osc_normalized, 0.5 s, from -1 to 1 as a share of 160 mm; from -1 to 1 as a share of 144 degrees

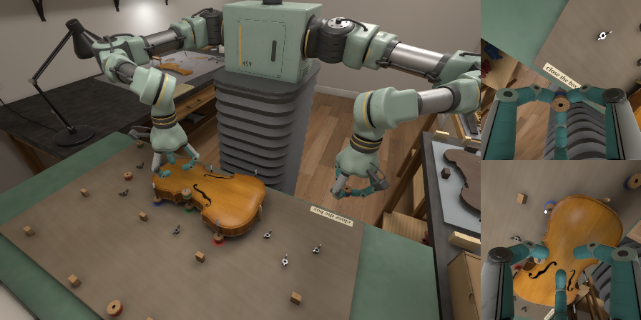R 487 -68 952, 1 0 -100, -100 5 -1, 41, tips 0 -28 133, 25 15 132, -24 14 132. L 337 374 941, 1 0 -100, 91 -40 1, 20, tips 0 18 131, 16 -9 131, -15 -9 131. Base. Camera 845 346 1392, -68 -38 -62, -49 87 0

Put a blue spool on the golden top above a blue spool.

[-0.321, -0.689, -0.160, 0.001, 0.001, -0.007, 0.43, 0.000, 0.000, 0.000, 0.000, 0.000, 0.000, 0.000, 0.000, 0.000, 0.003, 0.000, 0.011, 0.000, 0.000, 0.000, 0.92, 0.000, 0.000, 0.000, 0.000, 0.000, 0.000, 0.000, 0.000, 0.000, 0.000, 0.000, 0.000]
